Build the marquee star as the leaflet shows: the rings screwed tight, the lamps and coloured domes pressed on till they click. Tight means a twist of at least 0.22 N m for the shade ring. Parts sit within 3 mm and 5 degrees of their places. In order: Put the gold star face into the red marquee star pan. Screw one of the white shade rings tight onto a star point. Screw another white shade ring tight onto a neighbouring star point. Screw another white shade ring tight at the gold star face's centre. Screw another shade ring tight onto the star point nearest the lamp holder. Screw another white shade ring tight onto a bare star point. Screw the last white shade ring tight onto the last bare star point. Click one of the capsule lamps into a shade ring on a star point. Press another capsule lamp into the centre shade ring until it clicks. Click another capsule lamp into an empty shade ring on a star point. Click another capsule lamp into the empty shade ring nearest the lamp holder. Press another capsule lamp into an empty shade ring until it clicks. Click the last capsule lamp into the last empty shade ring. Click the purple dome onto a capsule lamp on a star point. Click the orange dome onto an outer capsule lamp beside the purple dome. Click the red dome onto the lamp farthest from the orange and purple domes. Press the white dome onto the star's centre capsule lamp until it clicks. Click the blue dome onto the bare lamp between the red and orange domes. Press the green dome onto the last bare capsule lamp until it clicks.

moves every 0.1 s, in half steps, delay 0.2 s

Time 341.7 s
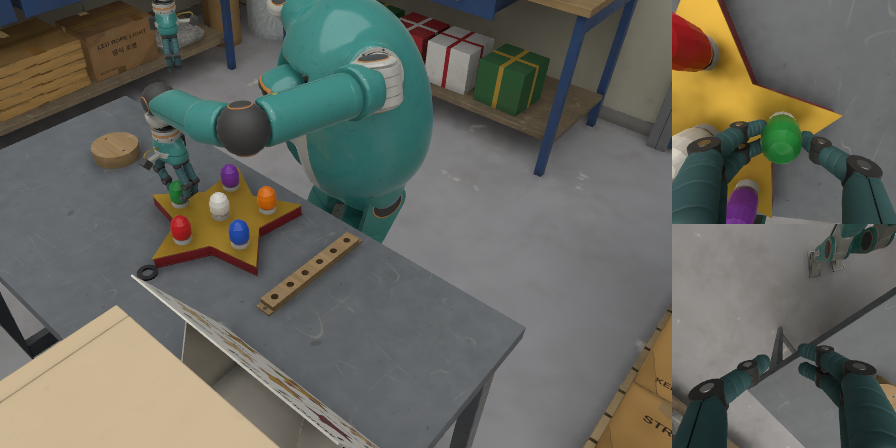C542 R390703651500600500527500404030t500476645i512523646m488523647e439629704 L411721529499600500419499559032t500524644i512474646m488475646e461646474

L500500498t500501500i500499500m500499500
L500498500t500502500i500498500m500498500
L498478500498500500500t500503500i500497500m500497500
L498452500t500500499i500499500m500499500
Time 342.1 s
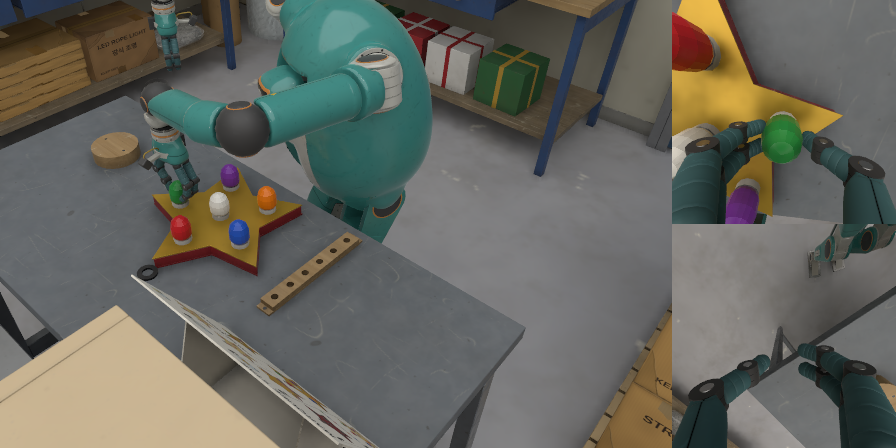C542 R390702651500600500527500404030t500476645i512523646m488523647e439628704 L411721528500600500419500559036t500527644i512473646m488474646e461646474

L500430498500500500500t500509500i500491500m500491500
L511424491t500515501i500487500m500486500e519454492
L536430468e542454469
L564442446i500492501m500491500e568460446
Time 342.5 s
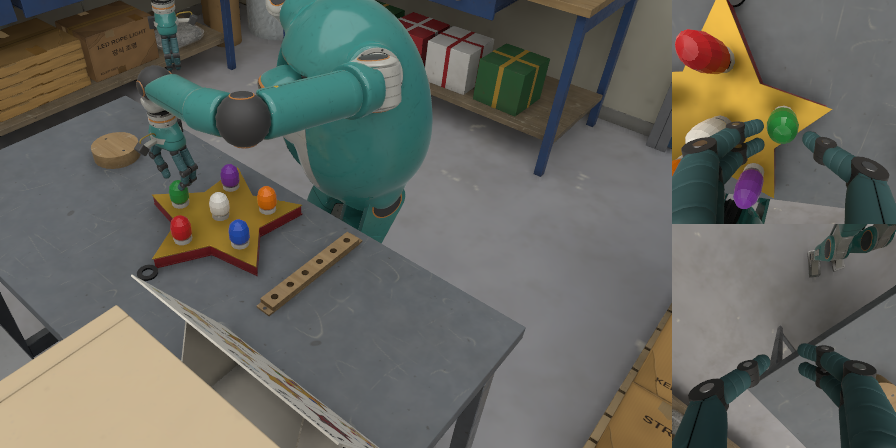C542 R390702651500600500527500404030t500476645i512523646m488523647e439628704 L412710528500600500419500559046t500531644i512468646m488469646e462641474

L582462428t500504500e587474435
L587468423
L589474421i500499500
L591478423
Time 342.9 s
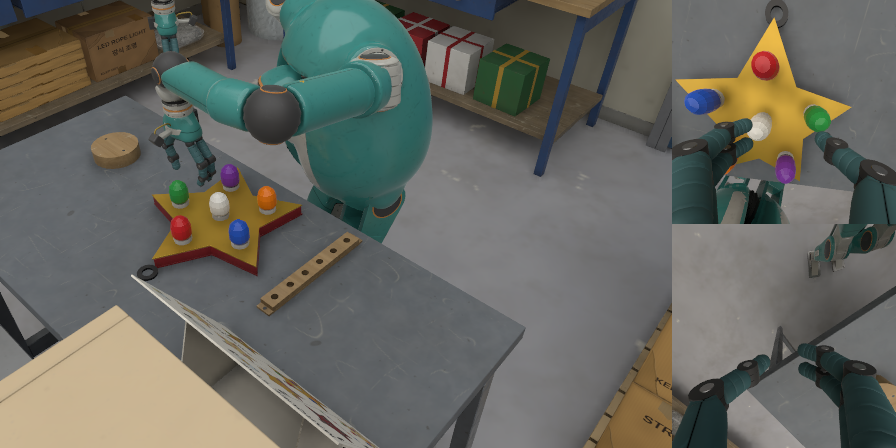C542 R390702651500600500527500404030t500476645i512523646m488523647e439628704 L425699516499600500419500559068t500543645i512458647m488458647e475633464

L591476421
L589476421
L589476421
L591476423
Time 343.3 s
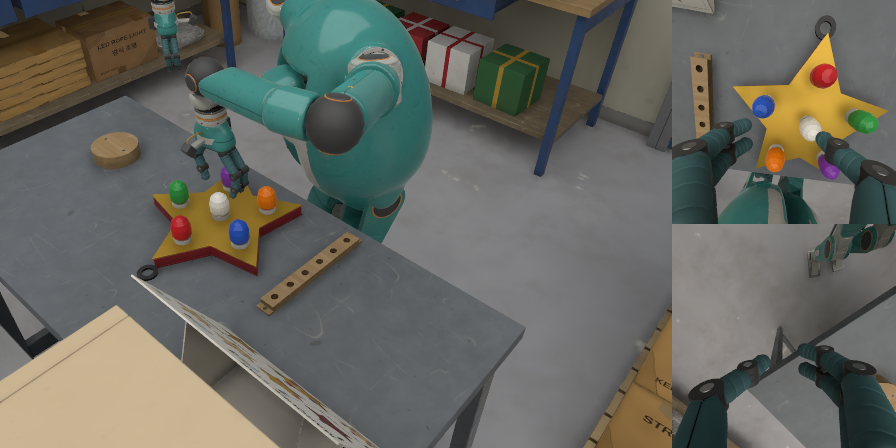C542 R390702651500600500527500404030t500476645i512523646m488523647e439628704 L445693499499600500419500559069t500544645i512457647m488457647e500630453

L591476423500500498500
L589476423
L587476423
L584480426
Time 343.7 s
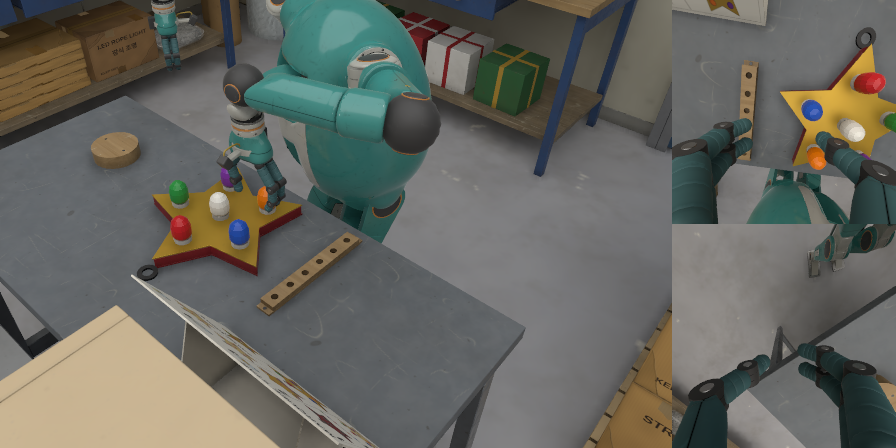C542 R390702651500600500527500404030t500476645i512523646m488523647e439628704 L464688482500600500419500559069t500544645i512457647m488457647e530628451

L564498444
L539514465
L516514484
L505506495500500500500
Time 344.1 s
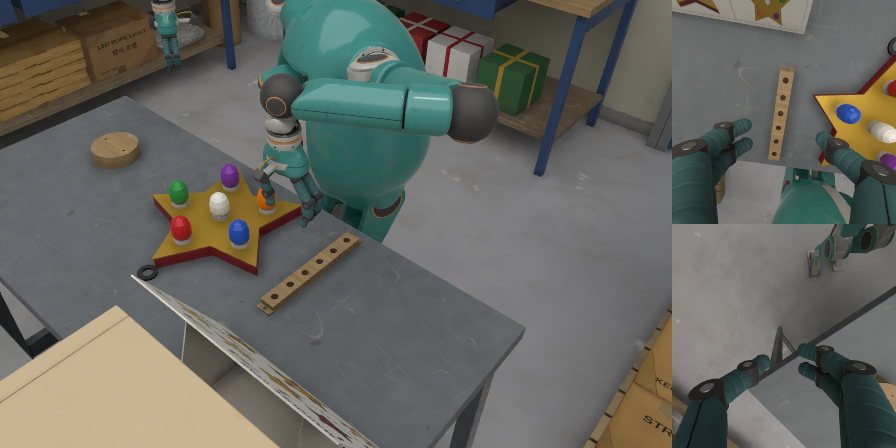C542 R390702651500600500527500404030t500476645i512523646m488523647e439628704 L480686468500600500419500559069t500544645i512457647m488457647e553627458

L500500500
hold
hold
hold
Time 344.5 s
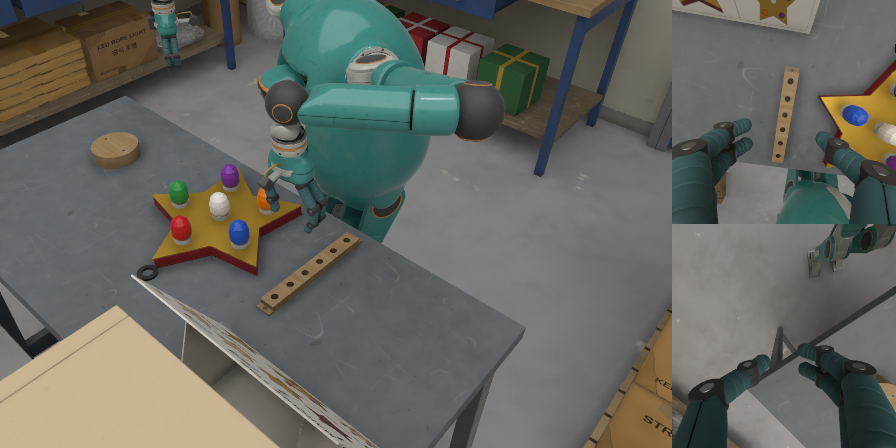C542 R390702651500600500527500404030t500476645i512523646m488523647e439628704 L481687466500600500419500559069t500544645i512457647m488457647e556627459

hold
hold
hold
hold
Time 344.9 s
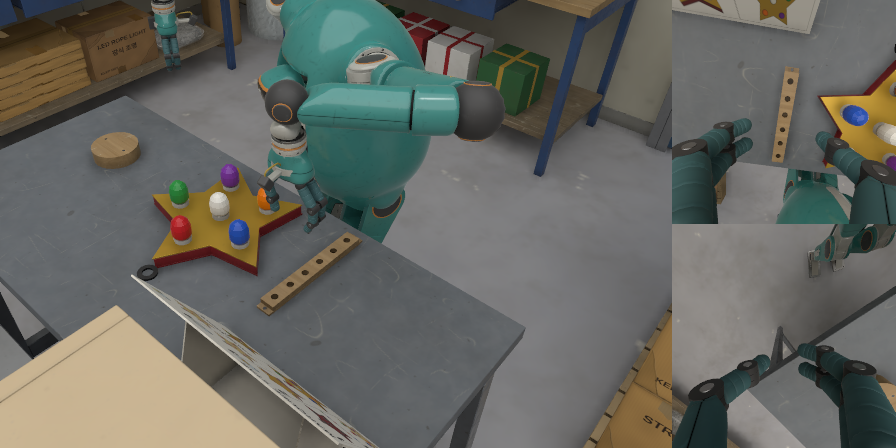C542 R390702651500600500527500404030t500476645i512523646m488523647e439628704 L481687466500600500419500559069t500544645i512457647m488457647e556627459

hold
hold
hold
hold
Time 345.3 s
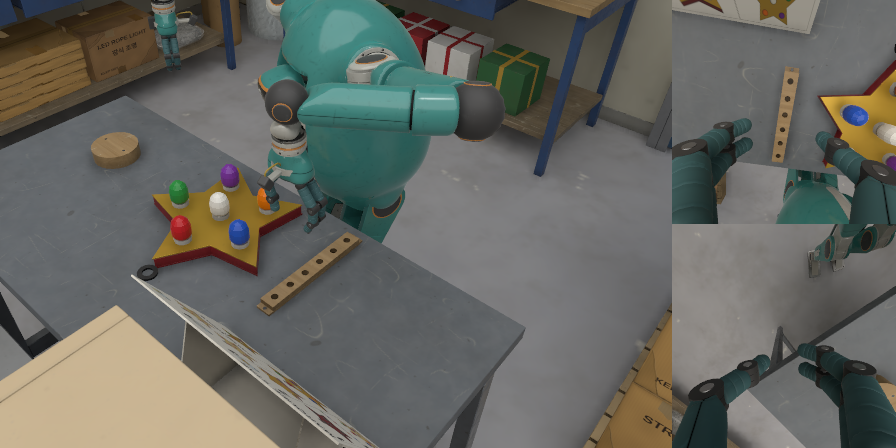C542 R390702651500600500527500404030t500476645i512523646m488523647e439628704 L481687467500600500419500559069t500544645i512457647m488457647e556627459

done
